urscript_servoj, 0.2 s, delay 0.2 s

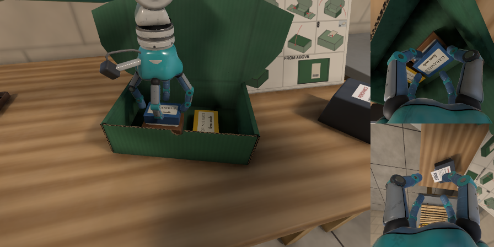R joints 82 78 -59 108 104 -99 66, 425 -328 1089, 1 0 -100, 97 -26 1, 56, tips 0 -34 123, 34 0 123, 0 35 123, -34 0 123. L joints 65 29 -69 86 69 -86 -21, 465 95 821, 0 0 -100, -2 100 0, 75, tips 0 45 123, 32 0 121, 0 -43 123, -31 0 121. Torso joints 450. Base. Head 7 42. Camera 160 10 1049, 74 9 -67, 12 -99 0
servoj([1.4304, 1.3605, -1.0382, 1.8916, 1.8185, -1.7338, 1.1434]) # right
rq_move(143) # right
set_thumb([0.000, -0.034, 0.123]) # right
set_index([0.034, 0.000, 0.123]) # right
set_middle([0.000, 0.035, 0.123]) # right
set_ring([-0.034, 0.000, 0.123]) # right
servoj([1.1350, 0.5013, -1.2070, 1.4972, 1.2044, -1.4983, -0.3743]) # left
rq_move(104) # left
set_thumb([0.000, 0.045, 0.123]) # left
set_index([0.032, 0.000, 0.121]) # left
set_middle([0.000, -0.043, 0.123]) # left
set_ring([-0.031, 0.000, 0.121]) # left
set_torso([0.450])
set_base([0.000, 0.000, 0.0000])
set_head([0.1217, 0.7314])

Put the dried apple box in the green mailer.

servoj([1.4312, 1.3599, -1.0382, 1.8923, 1.8186, -1.7341, 1.1449]) # right
rq_move(142) # right
set_thumb([0.000, -0.035, 0.123]) # right
set_middle([0.000, 0.035, 0.122]) # right
set_ring([-0.035, 0.000, 0.123]) # right
servoj([1.1818, 0.6558, -1.0985, 1.7040, 1.3199, -1.6369, -0.2525]) # left
rq_move(54) # left
set_thumb([0.000, 0.056, 0.123]) # left
set_index([0.056, 0.000, 0.123]) # left
set_middle([0.000, -0.057, 0.123]) # left
set_ring([-0.056, 0.000, 0.123]) # left
set_base([0.000, 0.000, -0.0001])
